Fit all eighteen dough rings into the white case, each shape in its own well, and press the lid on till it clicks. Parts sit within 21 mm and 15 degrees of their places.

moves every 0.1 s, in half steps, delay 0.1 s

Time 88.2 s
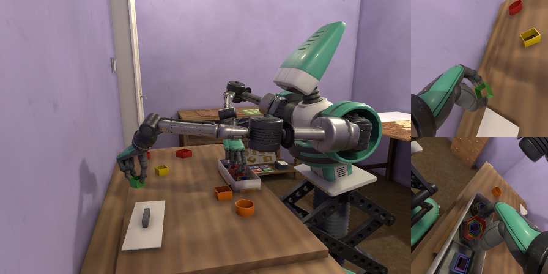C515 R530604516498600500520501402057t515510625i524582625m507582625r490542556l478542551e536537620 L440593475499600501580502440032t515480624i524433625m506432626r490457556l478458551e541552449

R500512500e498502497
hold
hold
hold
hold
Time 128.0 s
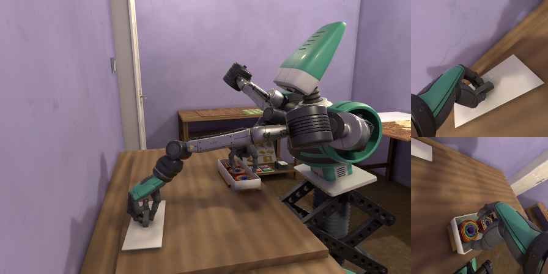C515 R533595497500600503417499555064t515507624i524586625m506586625r490541566l478539560e533516557 L456606435500600499600500510010t515467624i525442626m507442625r490460559l479459553e561541417

Lt502483494i497510496m499508496r500499498l500499498
Lt502484495i498509497m500507497
R497500502500498500500 L500498500m500507497r500499499
R475498514500492500500 L502482499t502481494i498510497m499508497r500499499
R454498528500484500500 L501462502i498510496r499498499
R436498542500476500500 L500436503m499508496e505472504
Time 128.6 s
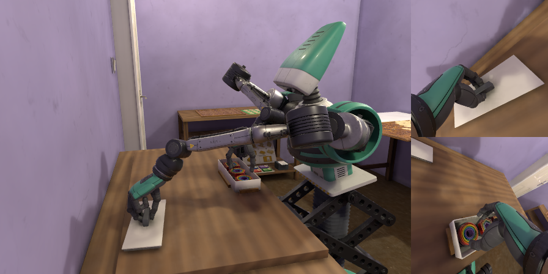C515 R529595499500600503414499552064t515507624i524586625m506586625r490541566l478539560e532516560 L456605435500600500600500510011t515468624i524442626m506441625r490458556l478459551e561541417

R426496552500470500500e492498590 L502424506t502483494e510466503
R427496556498468501500e496500599 L518442524
R431496558498468501500e500506601 L538470546500498500500
R438496561500468500500 L553490562t503480493m500508496
R444496561500468500500 L562496573500496500500t503478492i498511496m500509496e526484485
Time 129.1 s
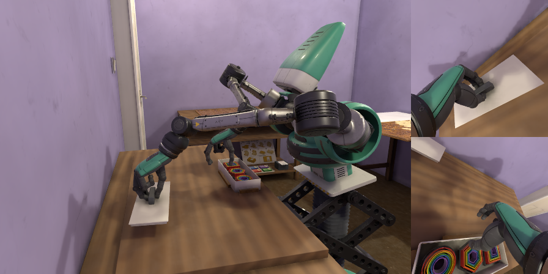C515 R511595513501600502403500526064t515507624i524586625m506586625r490541566l478539560e530517583 L461592441500600499599500511011t515468624i524442625m506442625r490457556l478458551e565533417

R449496565500470503500 L566498578e523492484
R455496566500470503500 L566498578500496500500
R462496565500468500500 L566498578
R469498567500468500500 L566498578502498499500
R473498569500468503500e548540592 L564498579502496499500t503480493e503476510
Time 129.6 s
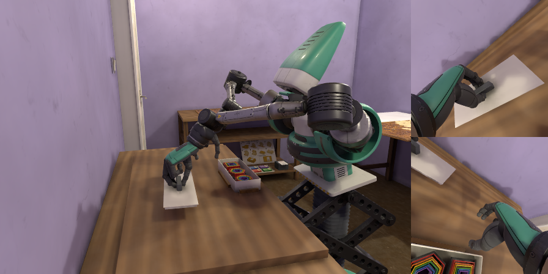C515 R498594532501600501400501493064t515507624i524586625m506586625r490541566l478539560e538527616 L481592464499600500599501514011t515467624i524442626m507442625r490457556l478458551e571528414

R480498569500468503500e553546585 L564498579e498472520
R487496571500468500500e557562583 L566498578499496498500
R492498575500468500500e562572576 L566498578
R498498575500468500500e568572568 L564498579502498499500
R505498575500468500500 L566500578502496499500
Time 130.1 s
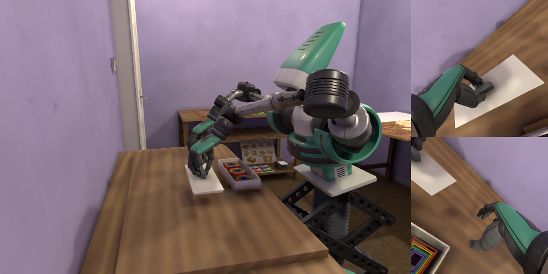C515 R495594549500600500406500467064t515507624i524586625m506586625r490541566l478539560e551539634 L497591483499600499599501517011t515468624i524442626m507442625r490457556l478458551e570522419

R512498577503468500500 L566498578
R517498578503470500500 L565498576499498498500
R522498574500470500500 L562500573499496498500e478474550
R523498568500472500500 L557502567e481476553
R523498556502478499500 L545502554502498499500e485482542
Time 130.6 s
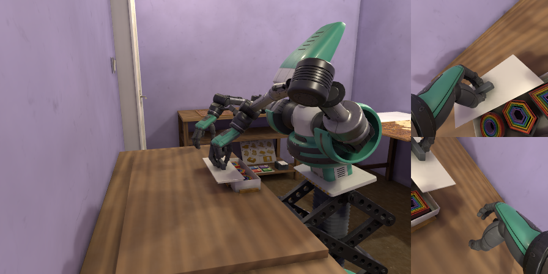C515 R500593570499600500421499439064t515507624i524586625m506586625r490541566l478539560e575561647 L516592505500600499598501520011t515468624i524442626m507442625r490457556l478458551e564514433

R518500539502484499500 L532502538
R509498521 L516500518
R502500506500496500500
R500500500 L500500500
hold
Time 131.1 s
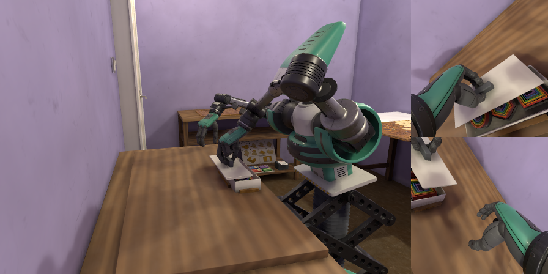C515 R502593576500600500426499433064t515507624i524586625m506586625r490541566l478539560e580566647 L520592510500600500598500521011t515468624i524442626m507442625r490457556l478458551e563513437

L505500504498500501500
L534502521493500513500
L559508537488502524500
L546512530492502519500
L517512512
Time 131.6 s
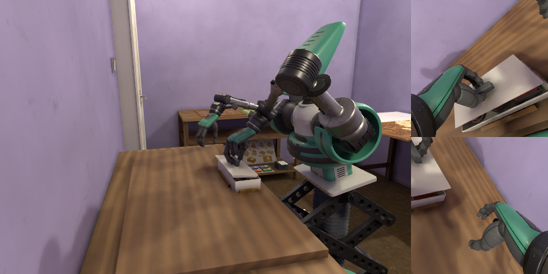C515 R502593576500600500426499433064t515507624i524586625m506586625r490541566l478539560e580566647 L528594515488599494597513519011t515468624i524442626m507442625r490457556l478458551e561509447

L501508504
L496502505t502481493i498510496m499508496e491510505
L498500504503500500500e489516493
L501502502504500502500e489518486
Lt503480493i498511496m500509496
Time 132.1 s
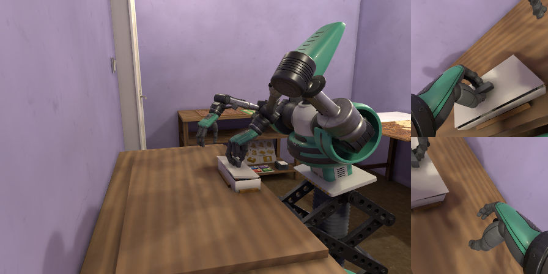C515 R502593576500600500426500433064t515507624i524586625m506586625r490541566l478539560e580566647 L528596516487599496597513520011t515467624i523442625m506441625r490457556l478458551e559512447

L504500499t503478492i498512496m500510496
L508500501
L511500501500500497500m499510495
L506502501503500490500t502480493
L499506498503500485500t502481494i498511496m499509496
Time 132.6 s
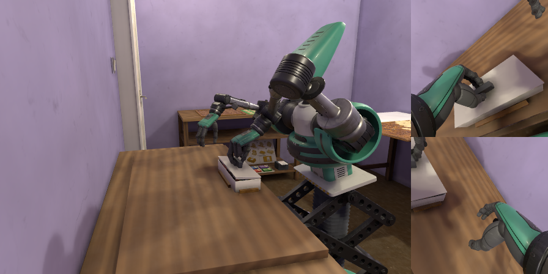C515 R502593576500600500426500433064t515507624i524586625m506586625r490541566l478539560e580566647 L530596516489599496597512520011t515467624i523442626m507442625r490457556l478458551e558513446

L496508498505500486500t502482494
L496506498503500490500i499510496m499508496
Lt502483494
L500500500
hold
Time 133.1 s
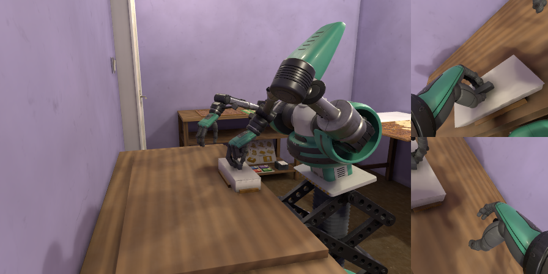C515 R502593576500600500426500433064t515507624i524586625m506586625r490541566l478539560e580566647 L529598516498600499598503520011t515467624i524442626m506441625r490457556l478458551e557515443

Lt503480493i498510496m500509496
Lt503479493i497511496
L500504500t503479492
L500510500
L500514500
L499520498i498512495m499510495
L499526498t503478492i498513495m499511495
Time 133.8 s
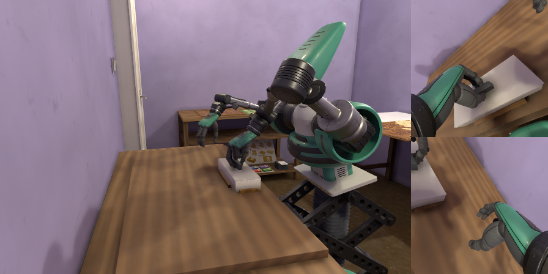C515 R502593576499600500426499433064t515507624i524586625m506586625r490541566l478539560e580566647 L529598516497600499598503520010t515467623i523442625m506442625r490457556l478458551e557516443

L500530497t503476491i498514495m499512494
L502530499t504473489i498515494m499513493
Lt504472489
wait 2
L500518500
L502508499t504474489i497514494m500513494
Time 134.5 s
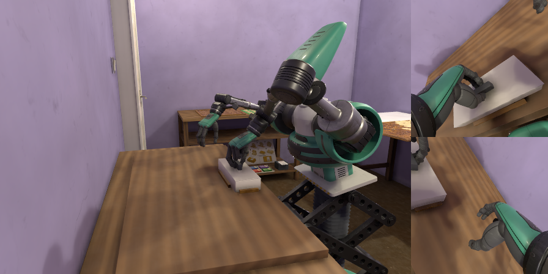C515 R503593576500600500426499433064t515507624i524586625m506586625r490541566l478539560e580566647 L529598516497600500598503520010t514467623i524442625m506442625r490457556l478458551e557516443

L502498499
L502490499t503475491i498514495m500512495
L500486500e508488501
L500484500
Lt502478492i497511495m498511494
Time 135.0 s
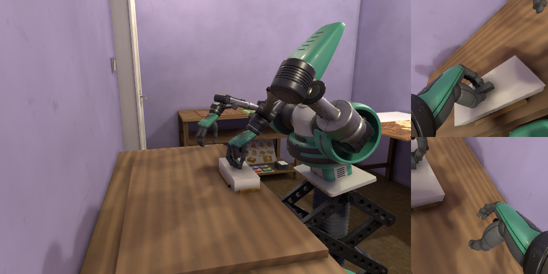C515 R502593576500600500426500433064t515507624i524586625m506586625r490541566l478539560e580566647 L529597516498600499598503520010t515467624i525442626m507442625r490457556l478458551e558515443

Lt502482493i497510496m498509495
Lt502485495i497508497m499508496
Li498508497
Lt502483494i498509497
Lt502481494i498510497m499509496
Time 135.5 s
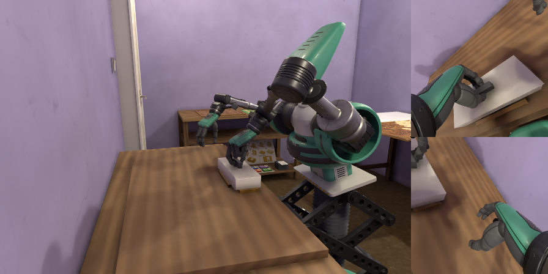C515 R502593576500600500426500433064t515507624i524586625m506586625r490541566l478539560e580566647 L529596516498600499598503520011t515468624i524442626m507442625r490457556l478458551e558515443

Lt502479493i498511496m499510495
hold
hold
Lt502481493
hold
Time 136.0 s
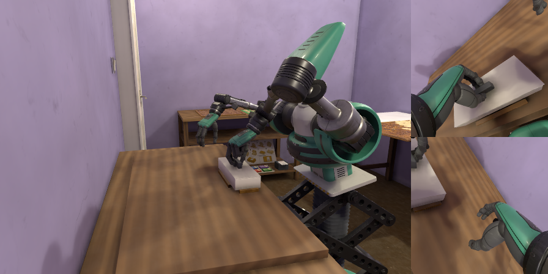C515 R502593576500600500426500433064t515507624i524586625m506586625r490541566l478539560e580566647 L529596516498600499598503520011t515468624i524442626m506442625r490457556l478458551e558515443

L500500500t502482494i498510497m499509496
L500506500
L501506502
L503504500t502483494i499509496m500508496
Lt502484494
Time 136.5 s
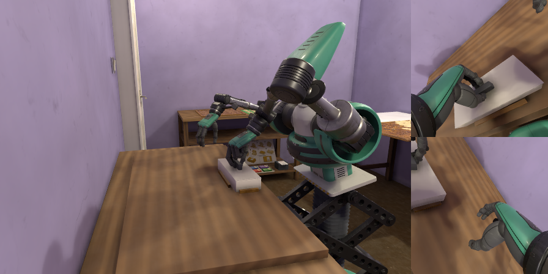C515 R502593576500600500426500433064t515507624i524586625m506586625r490541566l478539560e580566647 L529598516498600499598503520011t515468624i524442626m506442625r490457556l478458551e558515443

Lt502485495i499508497
Lt502482494i498510497m500509496
L500498500t502478492i498512496m499510495
L500500500t501482494i498510496m499509496
Lt500493499i499503499m500503499
L500498500t500501500i500499500m500499500
Lt500501500i500498500m500499500
Lt500502500i500498500m500498500
Lt500502500i500498500m500498500
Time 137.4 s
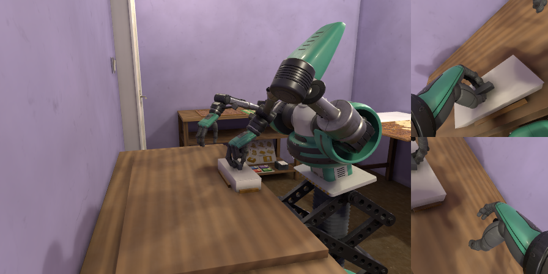C515 R502593576500600500426500433064t515507624i524586625m506586625r490541566l478539560e580566647 L529598516498600499598503520015t515470624i524440626m506440626r490457556l478458551e558515443

Lt500505500i500494500m500494500r500501501l500500501
Lt500510500i500488500m500489500r500502504
Lt500514500i500485500m500485500r500501503l501502505
Lt500511500i500487500m500487500r500501506l500501503
Lt500506500l501502504
Lr500500504l501502503
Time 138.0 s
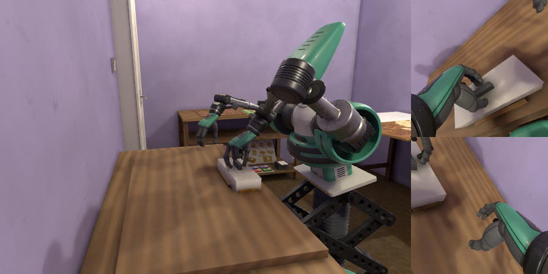C515 R502593576500600500426500433064t515507624i524586625m506586625r490541566l478539560e580566647 L529598516498600499598503520047t515485624i524422626m506422626r490459562l478460555e558515443

Lr500500502l501501504
Lr500500502l500500502
hold
L502498499r500500501
L502496499
L500488500
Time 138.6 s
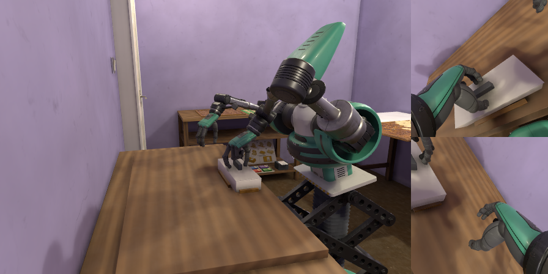C515 R502593576500600500426500433064t515507624i524586625m506586625r490541566l478539560e580566647 L529598516498600499598503520050t515486624i524421626m506421626r490459565l478461559e558515443

L500476500
L500464500
L500454497500502500500
L497456477499508498500
L492464453499516498500e542500430
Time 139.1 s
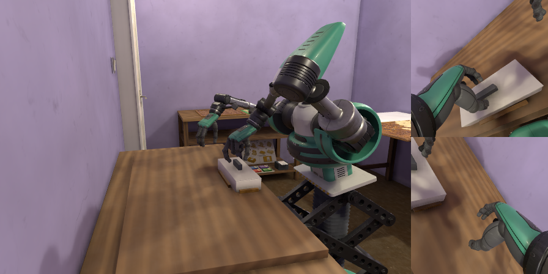C515 R502593576500600500426500433064t515507624i524586625m506586625r490541566l478539560e580566647 L529589515497600499598503519050t515486624i524421626m506421626r490459565l478461559e562514438

L486468430500522497500
L483462417502528499500
L485460413502530499500
L484460414499528498500
L485462418499526498500e576546428
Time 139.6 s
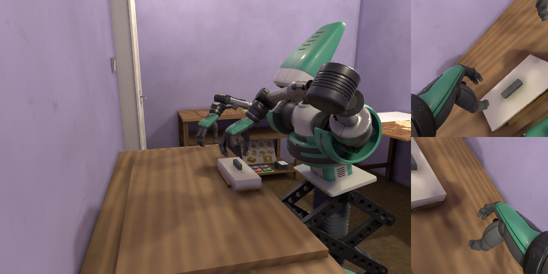C515 R502593576500600500426500433064t515507624i524586625m506586625r490541566l478539560e580566647 L525579495499600500600501496050t515486624i524421626m506421626r490459565l478461559e580523411

L485466425500526497500e570544443
L488472439500522500500e553534464
L493478455500516500500e536528475
L496486475
hold
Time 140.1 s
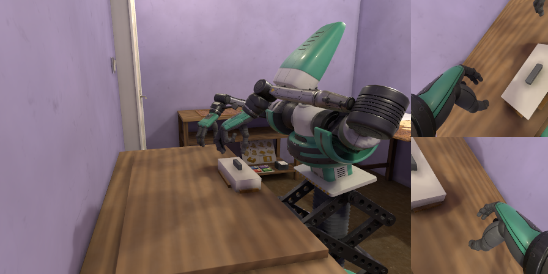C515 R502593576500600500426500433064t515507624i524586625m506586625r490541566l478539560e580566647 L521571479499600500597501477050t515486624i524421626m506421626r490459565l478461559e592532401

hold
hold
hold
hold
hold
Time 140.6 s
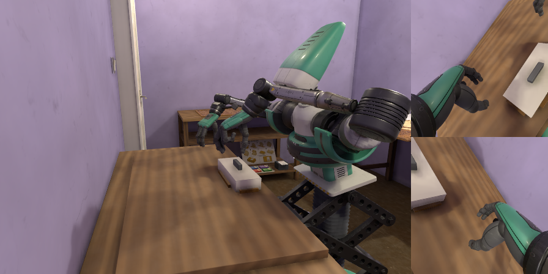C515 R502593576500600500426500433064t515507624i524586625m506586625r490541566l478539560e580566647 L521571479499600500597500477050t515486624i524421626m506421626r490459565l478461559e592532401

hold
hold
hold
hold
hold
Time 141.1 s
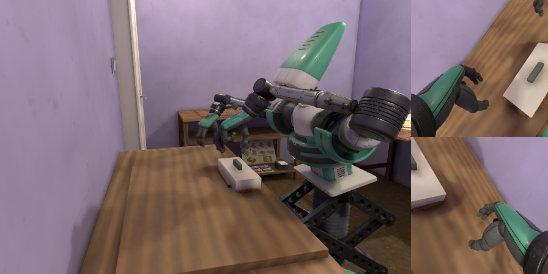C515 R502593576500600500426500433064t515507624i524586625m506586625r490541566l478539560e580566647 L521571479499600500597500477050t515486624i524421626m506421626r490459565l478461559e592532401

done
